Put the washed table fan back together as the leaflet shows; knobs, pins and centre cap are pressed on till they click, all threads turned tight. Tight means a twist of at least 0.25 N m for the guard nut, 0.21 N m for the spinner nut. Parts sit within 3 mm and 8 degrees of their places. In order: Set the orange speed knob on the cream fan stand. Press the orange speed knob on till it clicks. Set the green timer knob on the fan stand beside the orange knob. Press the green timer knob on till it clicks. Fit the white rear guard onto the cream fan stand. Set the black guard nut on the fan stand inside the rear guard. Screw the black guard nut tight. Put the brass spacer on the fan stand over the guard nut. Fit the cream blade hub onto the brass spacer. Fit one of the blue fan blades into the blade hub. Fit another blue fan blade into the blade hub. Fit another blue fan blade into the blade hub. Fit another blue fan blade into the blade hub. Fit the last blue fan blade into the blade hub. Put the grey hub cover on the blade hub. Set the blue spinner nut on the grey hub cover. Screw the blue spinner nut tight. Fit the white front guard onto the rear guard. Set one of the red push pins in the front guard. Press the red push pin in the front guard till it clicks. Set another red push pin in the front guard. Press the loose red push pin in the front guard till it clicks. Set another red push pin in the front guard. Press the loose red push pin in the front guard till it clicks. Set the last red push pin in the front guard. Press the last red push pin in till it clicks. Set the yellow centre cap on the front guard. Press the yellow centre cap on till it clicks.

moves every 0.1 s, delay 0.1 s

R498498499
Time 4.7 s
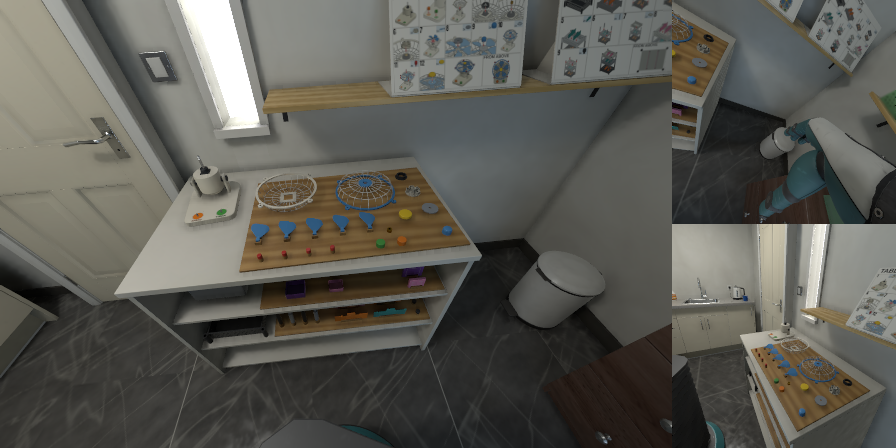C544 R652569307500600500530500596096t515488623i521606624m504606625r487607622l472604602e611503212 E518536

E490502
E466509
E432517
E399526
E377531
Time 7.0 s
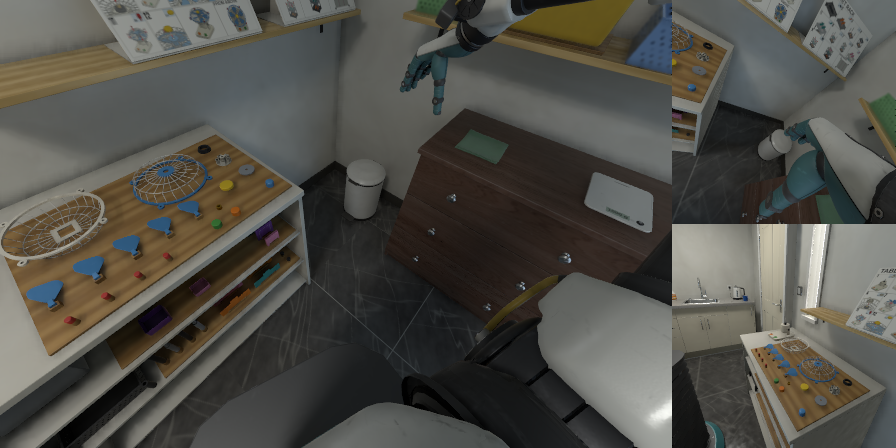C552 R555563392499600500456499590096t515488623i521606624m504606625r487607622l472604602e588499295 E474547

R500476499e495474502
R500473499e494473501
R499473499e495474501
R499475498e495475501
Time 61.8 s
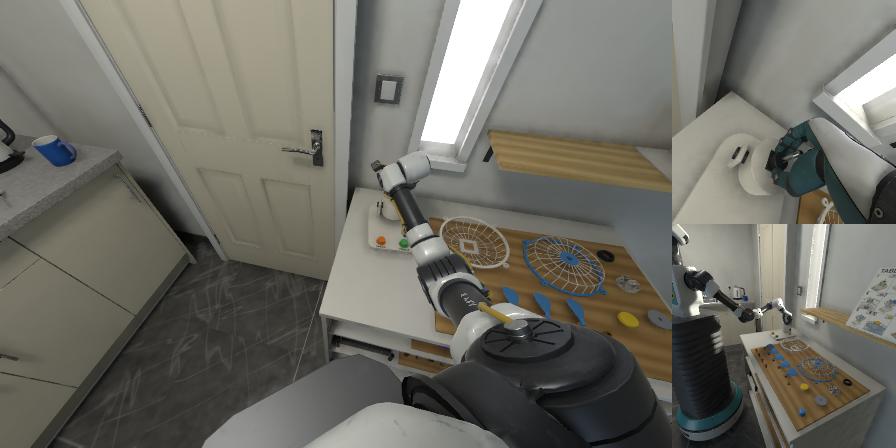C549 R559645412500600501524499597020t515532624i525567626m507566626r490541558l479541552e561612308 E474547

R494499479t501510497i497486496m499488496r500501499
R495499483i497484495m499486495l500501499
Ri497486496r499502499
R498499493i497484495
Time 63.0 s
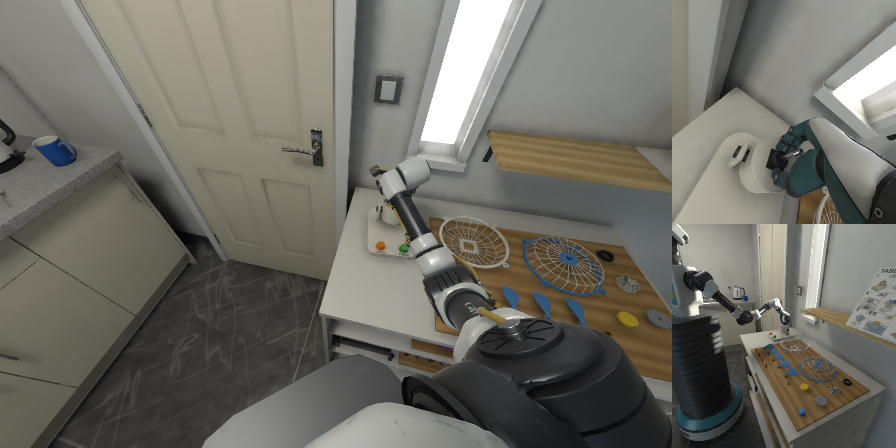C548 R558645407500600500524500597029t515528624i525572626m506571625r490542556l478542551e564615305 E474547

Rt500495501i499500500m500502500r501497505l501498506
Rr500499506l500499504
R499492499t500495500i500501499m500501499r500500504l500500503
R499482499t500496500m500501500r500501503l500500502
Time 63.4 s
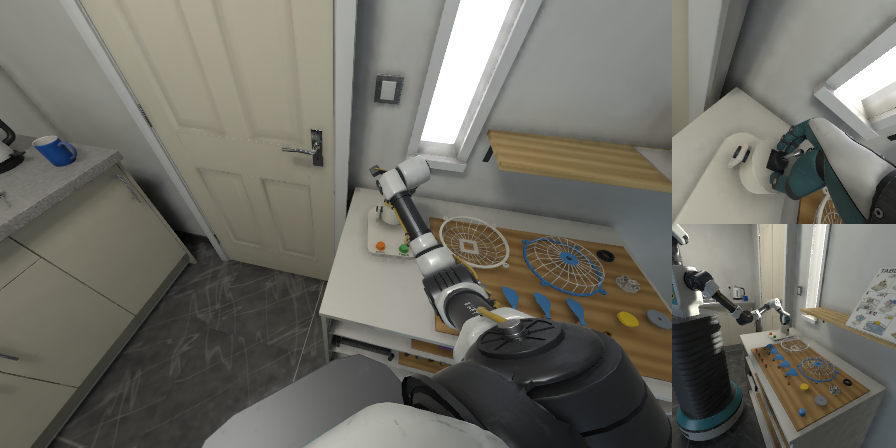C549 R558645407500600500524500597035t515522624i524572626m506573625r490540563l478540557e564615305 E474547

R500470499r500500502
R500462499r500500502
R500462499l501500501
R500465500r500500501
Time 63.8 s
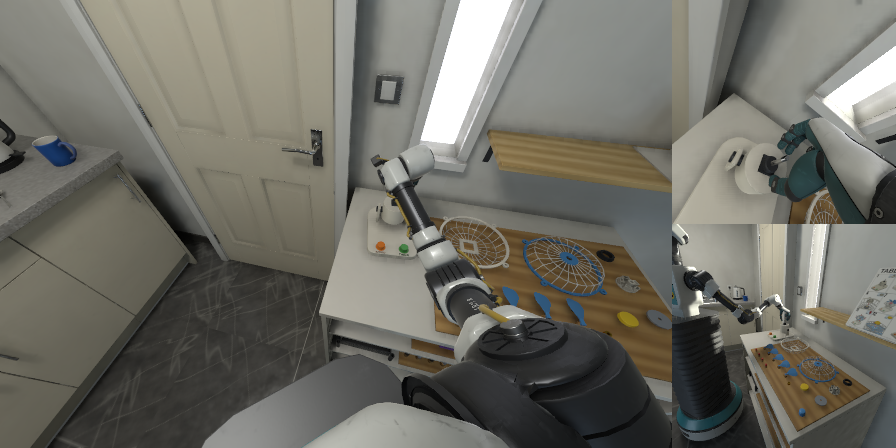C549 R558633407500600500524500597040t515519624i524574625m506574625r490541565l478540558e565612308 E474547

R499476499
Rl500499501
hold
R500498499
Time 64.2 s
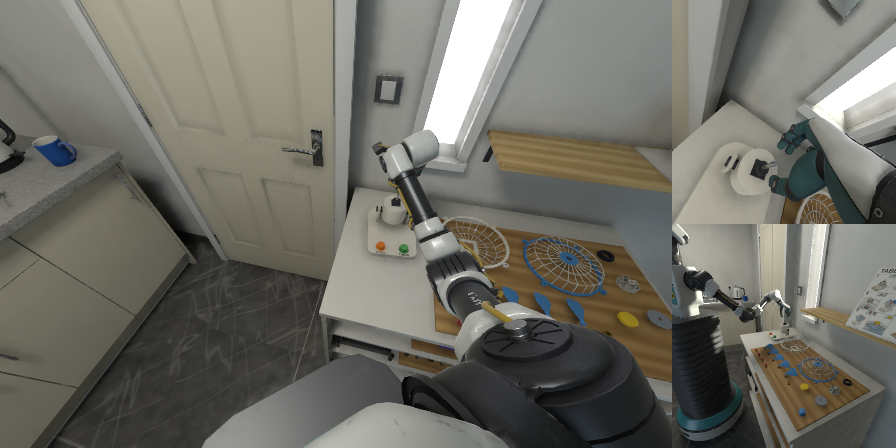C549 R558627407500600500524500597040t515519624i524574625m506574625r490540566l478539560e565610310 E474547

hold
R501497497500498500500t500502500m500499500
R507494492498488499500t500507499i499498500m500497499r500500499l501500499
R513491486495478499500t500502500i499500500m500499500r500500501l501500500
R517488482494472498500t500507499i500496500m500496499r500500499l500500499
R517488480494470498500t500498500i500499500m501500500r500500501l500500501
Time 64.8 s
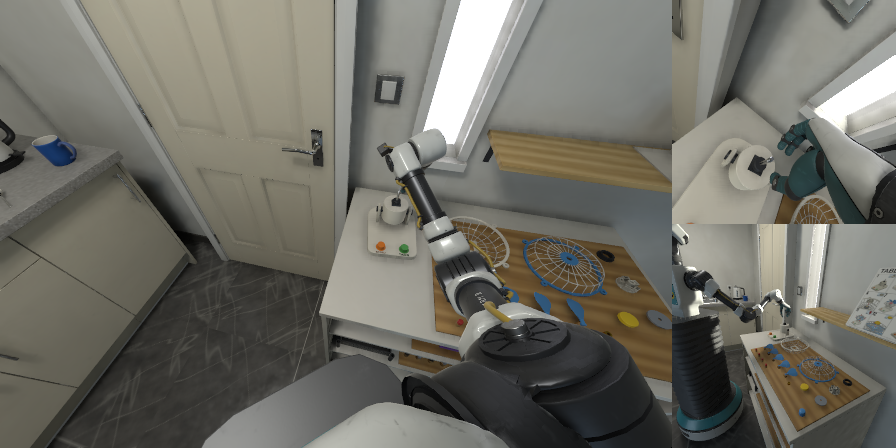C549 R561626404502600497507503600035t515523624i523573625m506572625r490540566l479539559e576606308 E474547

R517488480494469498500
R516488481493469499500i500501500
R516490481493469499500
R516492482493470499500
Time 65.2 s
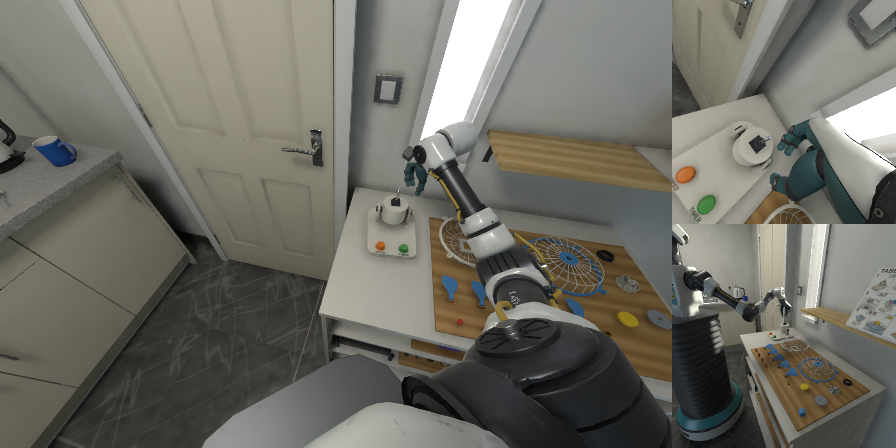C548 R567622397507599490468512594035t515522624i523572625m507572625r490540567l479539560e591596306 E474547

R516496482493470498500
R515498482494470498500
R515503481495470497500
R517508480496470496500
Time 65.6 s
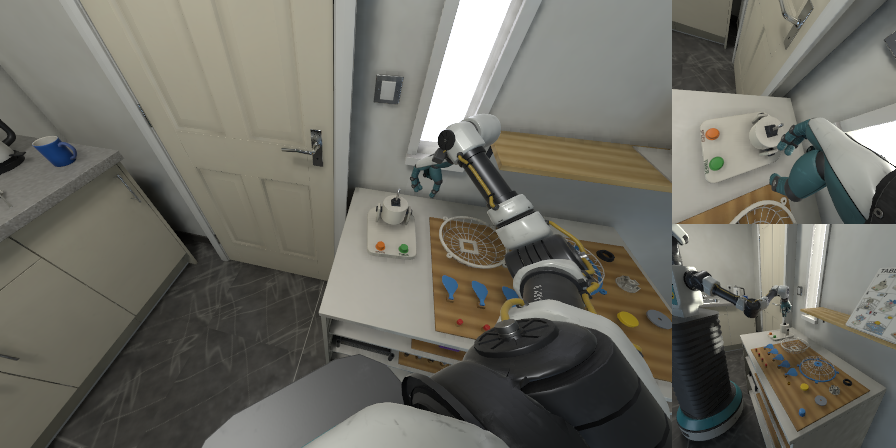C549 R574621391514598486435520574036t515522624i524572625m507572625r490540567l479539560e597589305 E474547

R518516479497470495500
R518524478497470494500
R517531477498470494500
R516536478498470494500
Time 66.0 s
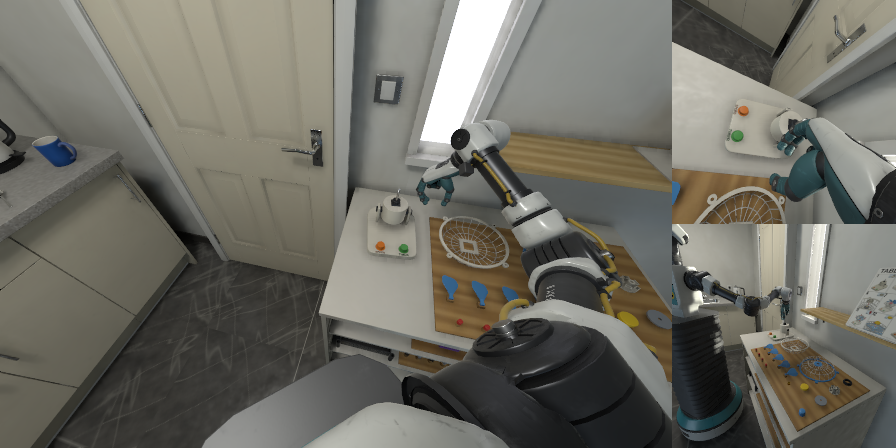C548 R581628384526596490414527543036t515522624i524572625m507572625r490540567l479539560e601587302 E474547

R517538479499469494500
R517538479498469493500
R517538478498469493500
R516537478498470493500
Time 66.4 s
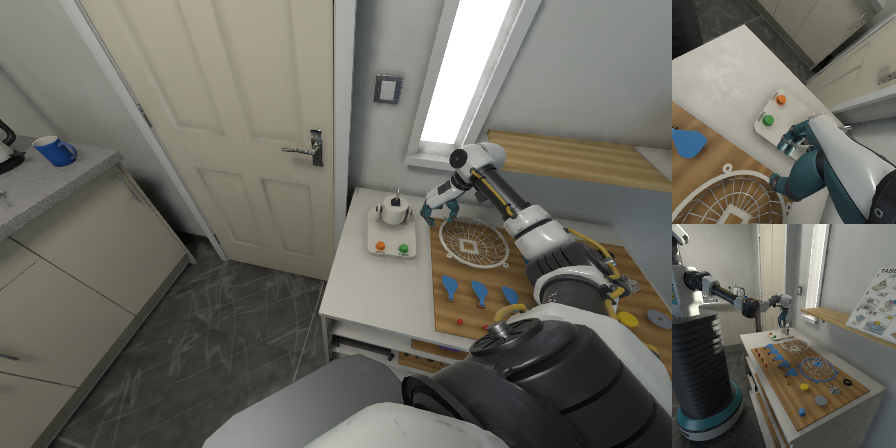C548 R588643377535594500407535507036t515522624i524572625m507572625r490540567l479539560e601591299 E474547

R515534480499472494500
R513529483499476495500
R509517489499485497500
hold
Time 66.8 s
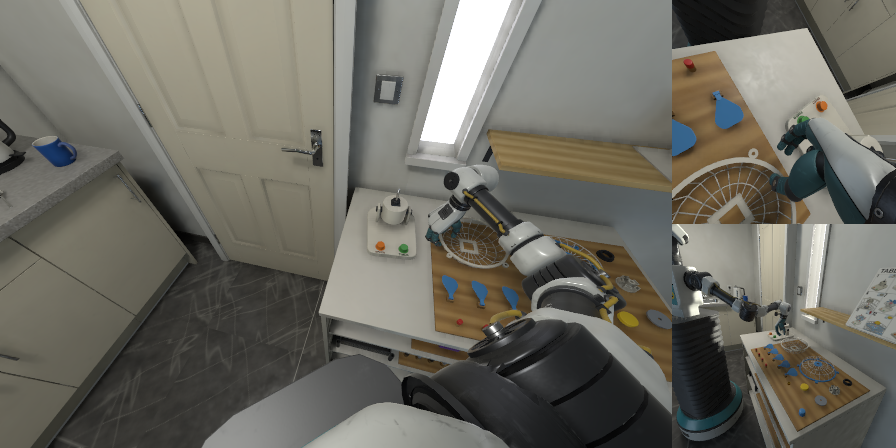C548 R594655370540591512413541475036t515522624i524572625m507572625r490540567l479539560e601595295 E474547

hold
hold
hold
R500500500
R503509502
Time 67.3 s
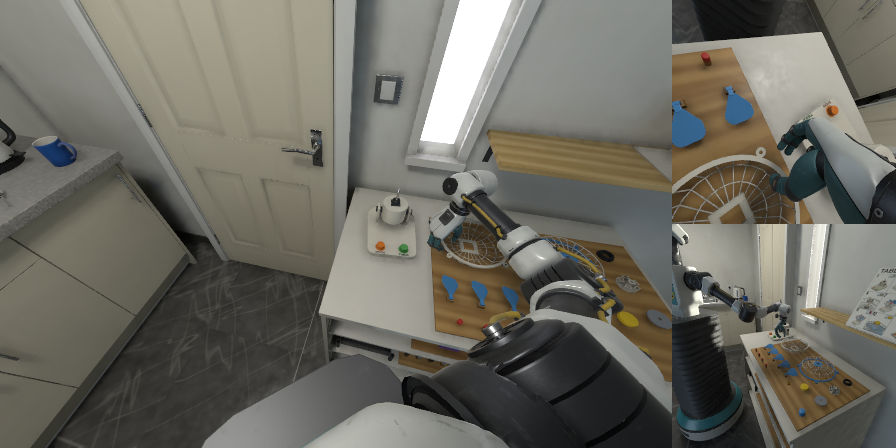C548 R595656370540591512413542472036t515522624i524572625m507572625r490540567l479539560e601595295 E474547

R506519504501499500500
R508525504
R508524504
R508521502
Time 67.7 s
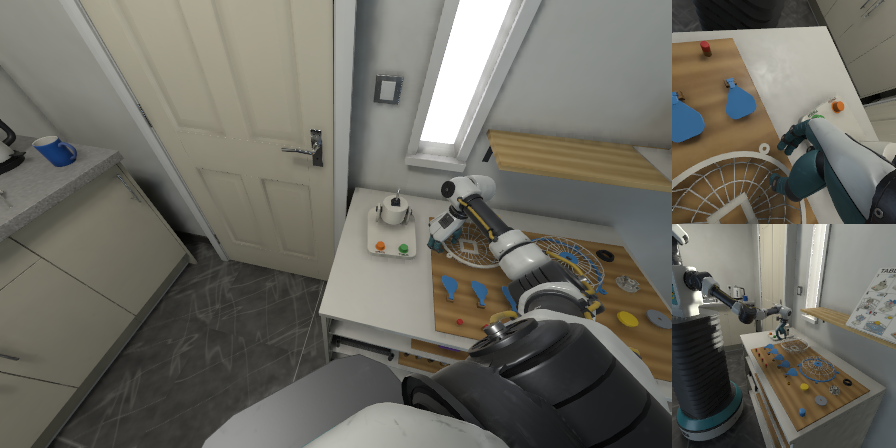C548 R597664372539591513413542472036t515522624i524572625m507572625r490540567l479539560e595601297 E474547

R507517501
R504510500
hold
hold
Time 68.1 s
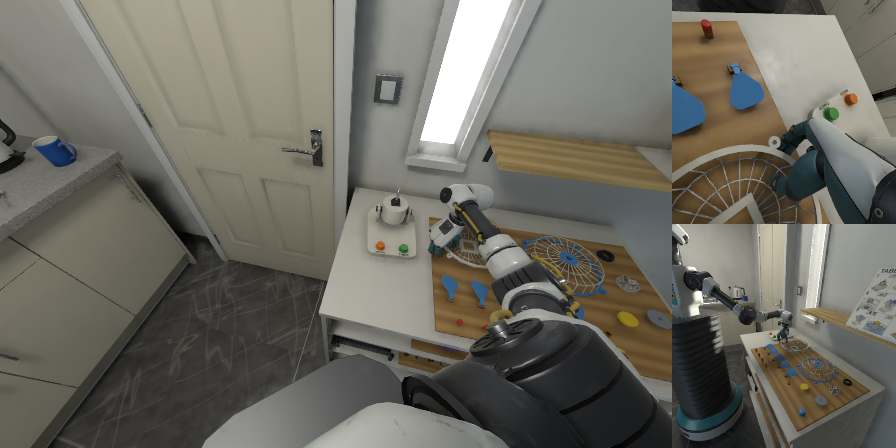C548 R599670372540591513414542472035t515522624i524572625m507572625r490540567l479539560e592603299 E474547

R500498499t500504500i500496500m500496500
hold
Rt500504500i500496500m500496500
R499498499t500503500i500496500m500496500
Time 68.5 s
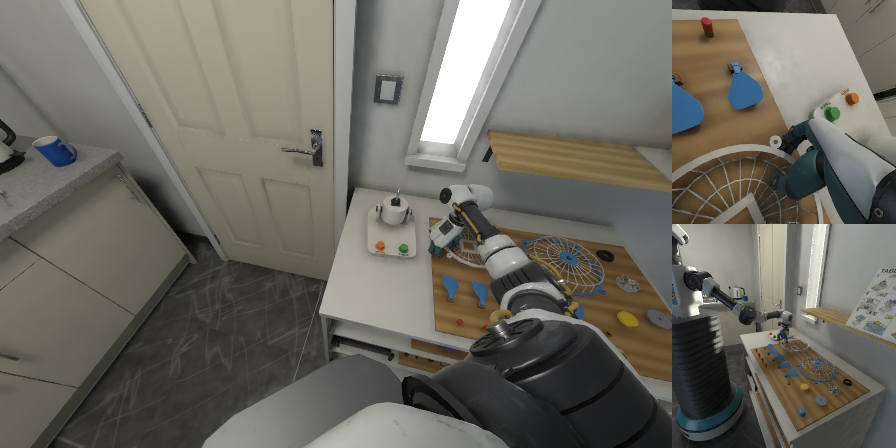C548 R600670372540591513414542472029t515525624i524568625m507569625r490540567l479539560e592603299 E474547

Rt500503500i500496500m500496500
Rt500503500i500496500m500496500
Rt500503500i500496500m500496500
Rt500503500i500496500m500496500
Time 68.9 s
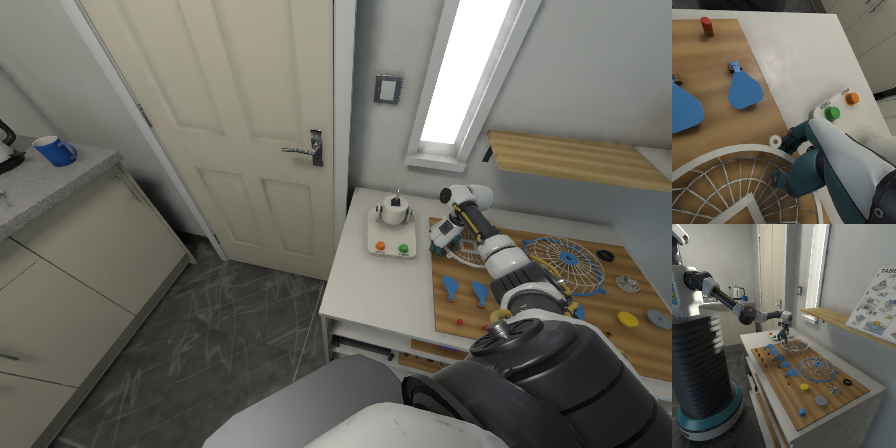C548 R600670372540591513414542472021t515528624i524564625m507564625r490540567l479539560e592603299 E474547

Rt500504500i500496500m500495500
Rt500498500i500496500m500495500
Ri500496500m500495500
Ri500496500m500495500
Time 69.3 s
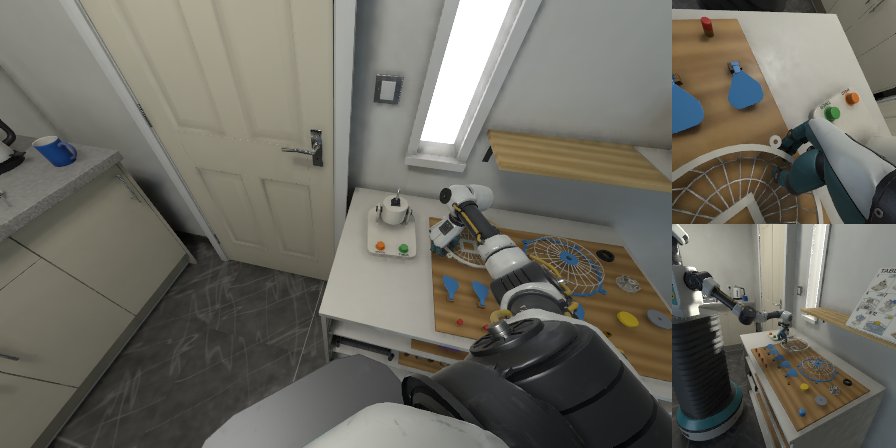C548 R600670372540591513414542472014t515530624i524559625m507558625r490540567l479539560e592603299 E474547

Ri500496500m500495500
Ri500496500m500495500
Ri500495500m500496500
Rt500502500i500498500m499499500
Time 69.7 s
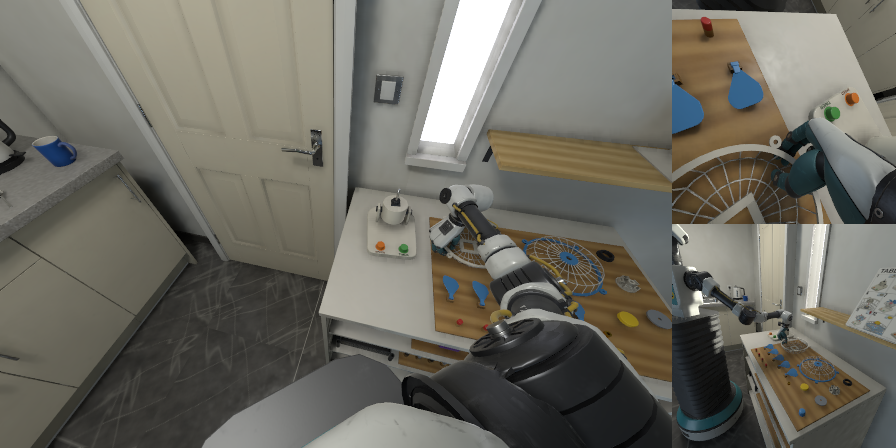C548 R600670372540591513414542472011t515528624i524554625m507553625r490540567l479539560e592603299 E474547

Rt500507499i499498499m499498499r500500499l500500499
Rt501513497i499496498m499495497r500500497l501500497
Rt501518495i498493497m499492496
Rr500500497l501501497
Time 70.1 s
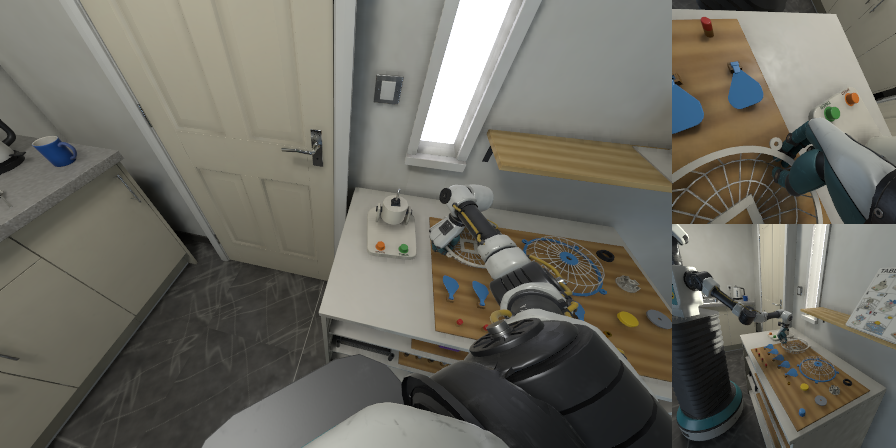C548 R600670372540591513414542472000t516537622i523550624m506549624r490540565l479539558e592603299 E474547

Rt501509497i499495498r500500497l501500497
Rm500496498r500500497
Rt501508498m500495498r500500497l500500498
Rr500500497l500500498
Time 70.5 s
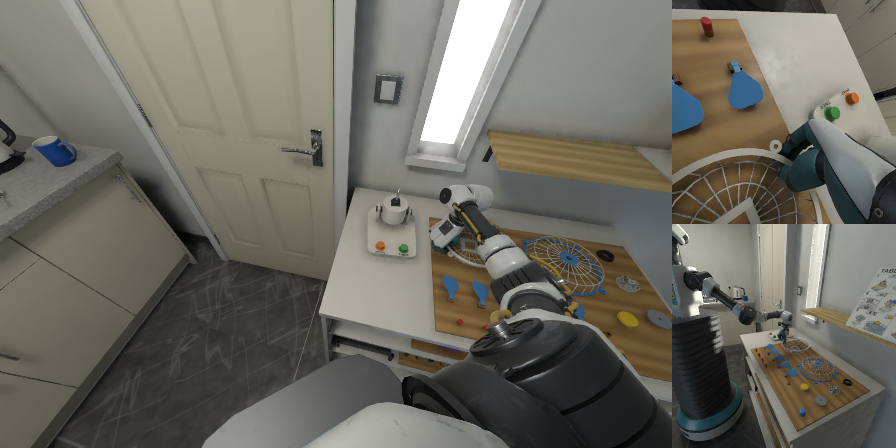C548 R600670372540591513414542472000t516541621i523549624m505547623r490540561l480539555e592603299 E474547

Ri499495498m500495498l500500498
Rt501504499i499496499m500496499r500501497l500501498
Rt501500500i500498500m500498500
Rt500501500i499497500
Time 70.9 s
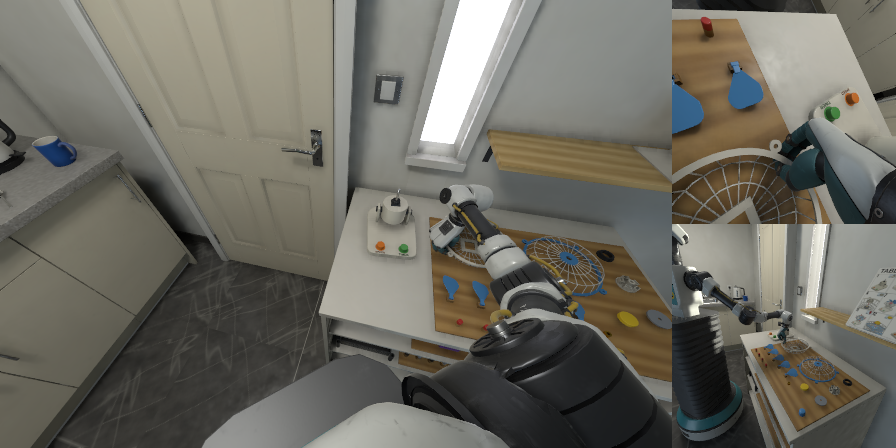C548 R600670372540591513414542472000t516540622i523549624m506546624r490540558l479540552e592603299 E474547

R499494499500500498500r499501499l500501499
R499487499501500495500t499503499m500497499
R498480499502500493500t500503499r499502499
R499475498502500494500i500497499l500501500
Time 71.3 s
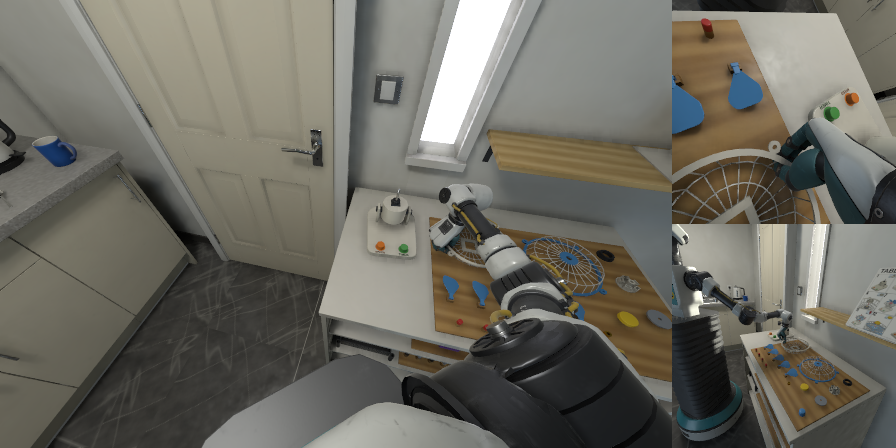C549 R599668372543589514415545472000t516539623i523548625m506546625r490542557l478541551e593602297 E474547

R498468499502501496500t500506498m500496498
R496457501501502498500t500508498i499495498
R491446505500505499500t500510497i498493497m499495497
R485439509500509500500t501512496m499494497
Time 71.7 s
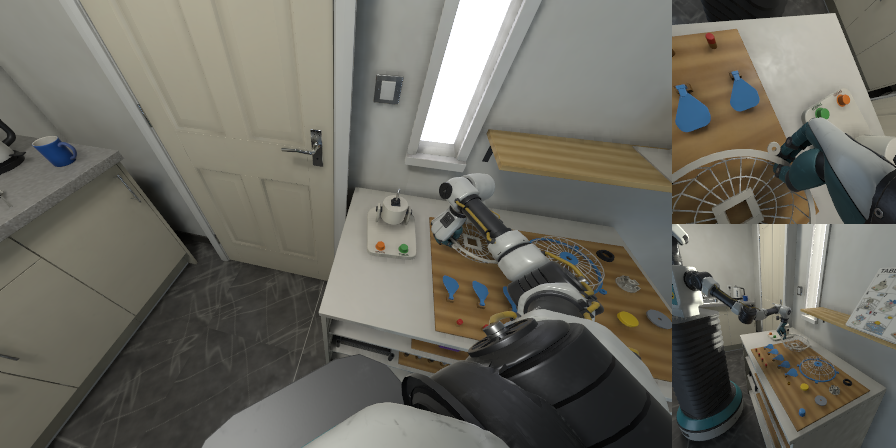C548 R599655373547587515417550474000t516538623i524549625m507546625r489543556l478542551e599595297 E474547

R480437511500513500500t501513495i497492497m499493496
R479436510500515500500t501513495
R482442507500514500500i497491496
R487452504500511500500m498493496
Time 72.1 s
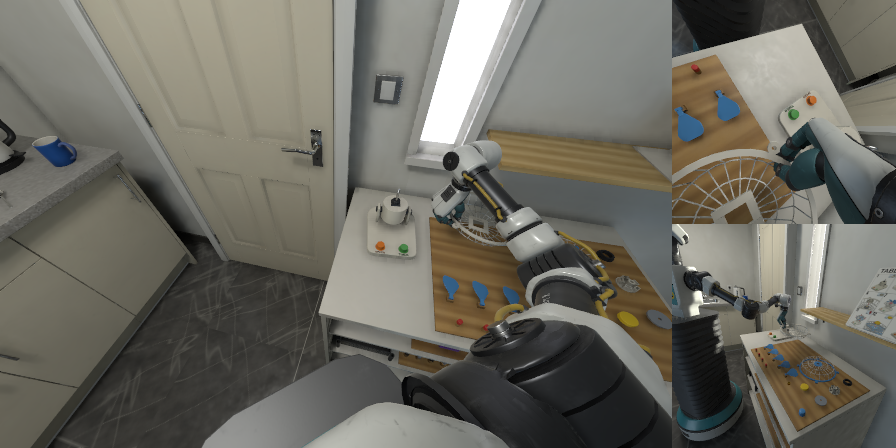C549 R592633377549587507414549488000t516539623i523549625m507545625r489543556l478542551e599589303 E474547

R492468501500507500500t501513495
R496483500
hold
Ri498492497
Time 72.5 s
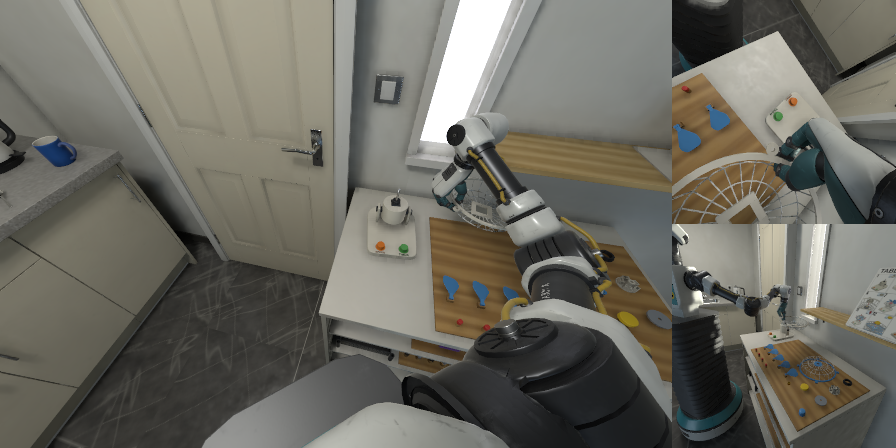C549 R590622378549587503413549495000t516540623i523548625m507545624r489543556l478542551e597588305 E474547

R499499498500500499500
hold
B500500501
Rt501513495 B500500509
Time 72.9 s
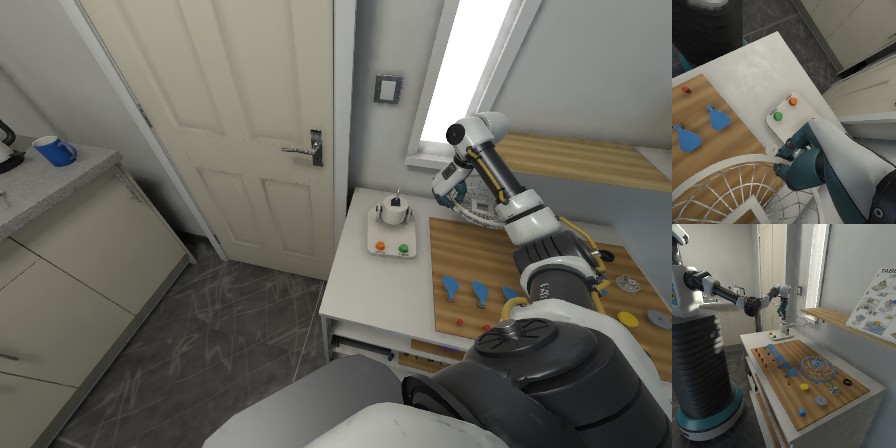C549 R589622377549587503413549495000t517540623i524547625m507545624r489543556l478542551e597588305 E474547

B499500525
B499500543
Ri497492497 B499499557
B499499566
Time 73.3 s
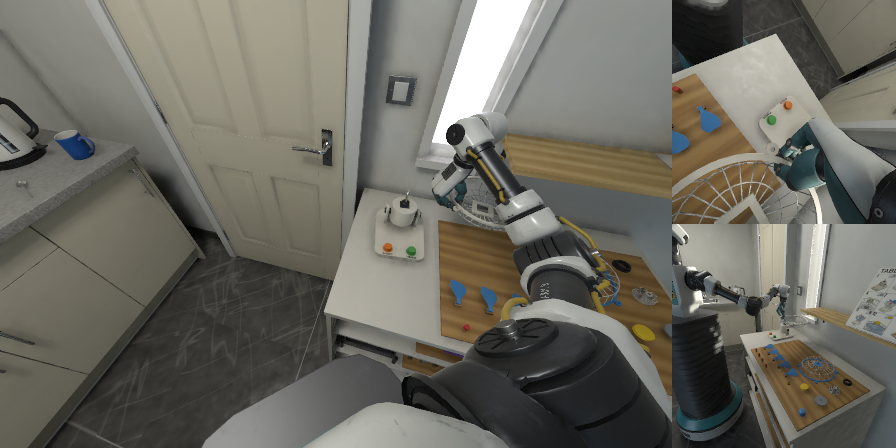C548 R589622378549587503413549495000t516540623i524548625m507545624r489543556l478542551e595588307 E474547

B498499570
B498500568
B499499561
B499499549
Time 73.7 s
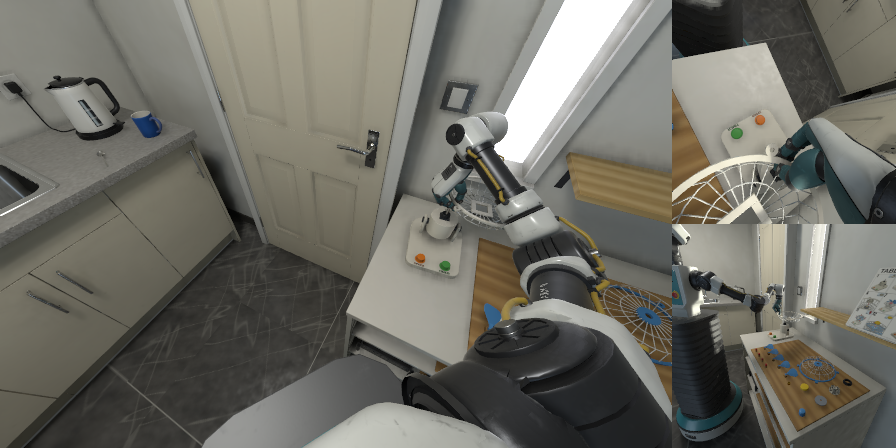C549 R589623377549587503413549495000t516540623i524548625m507545624r489543556l478542551e596588307 E474547

B499500533
hold
hold
hold
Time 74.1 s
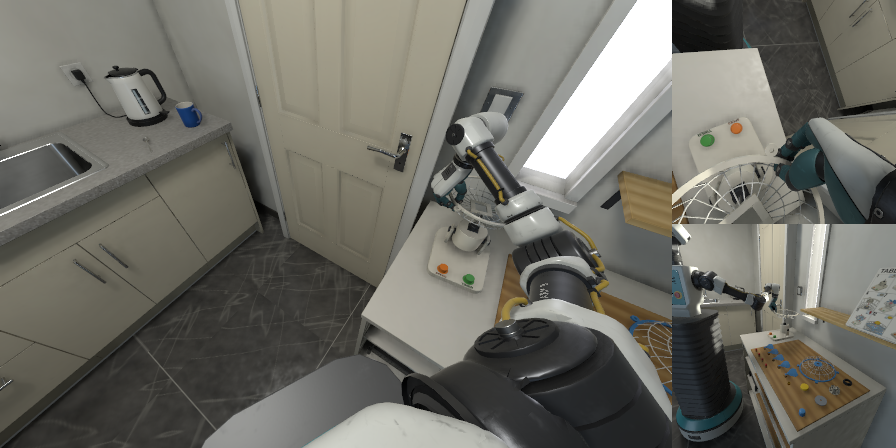C549 R589623377549587503413549495000t517540623i524547625m507545624r489543556l478542551e598588305 E474547

hold
hold
hold
hold
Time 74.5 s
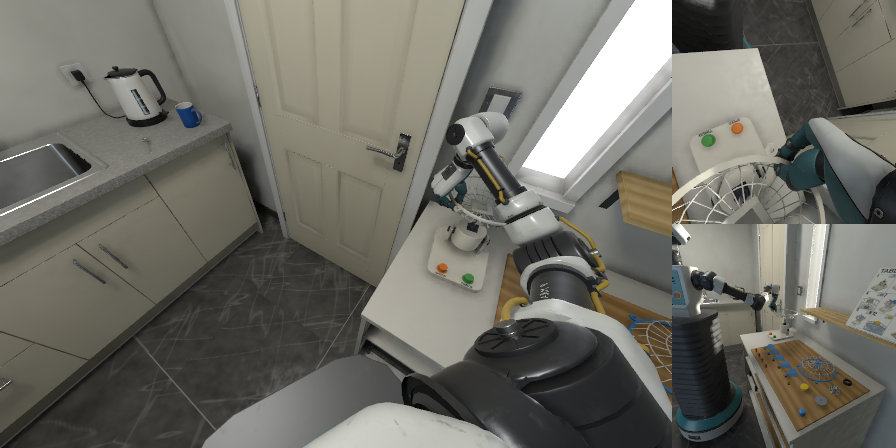C549 R589623377549587503413549495000t516540623i524548625m507545624r489543556l478542551e597588305 E474547

R498506499502507497500
R497514499503513494500
R497523498502513494500
R498526498
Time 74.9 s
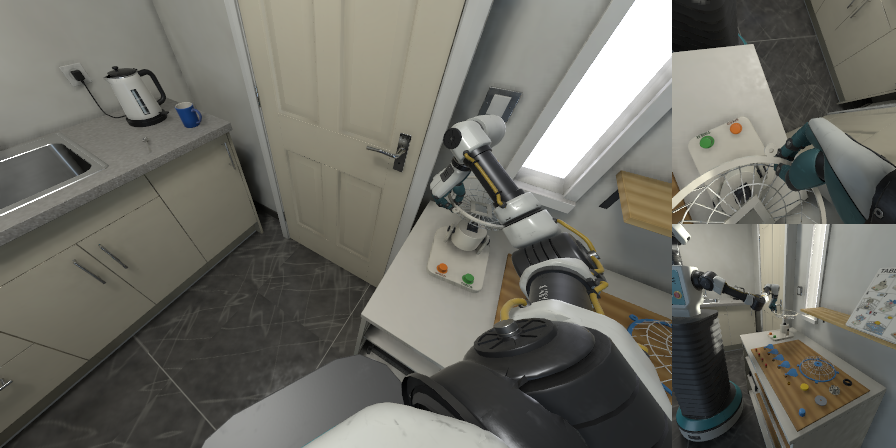C548 R589626378553585500415553505000t517540623i524547625m507545624r489543556l478542551e596591304 E474547

R499527498
R499525499501501499500t500513496
R499515499
hold
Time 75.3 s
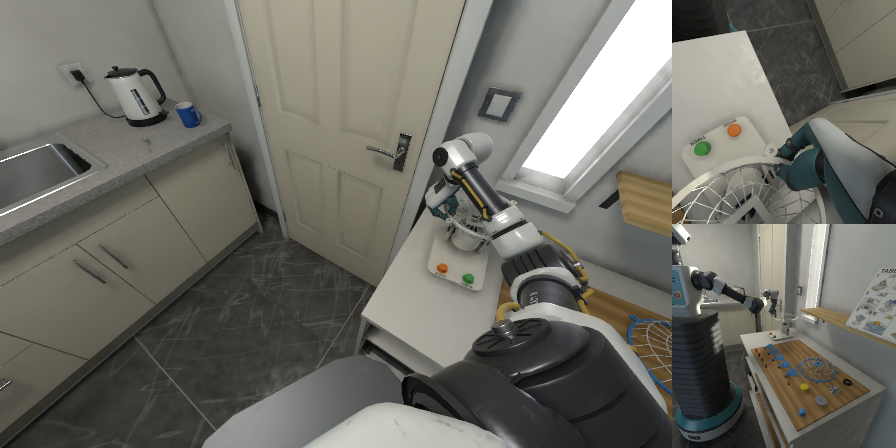C549 R589635377554584498416554508000t516540623i524548625m507545624r489543556l478542551e594595303 E474547

hold
hold
R500503498500501501500t501514495
R501509498501503503500
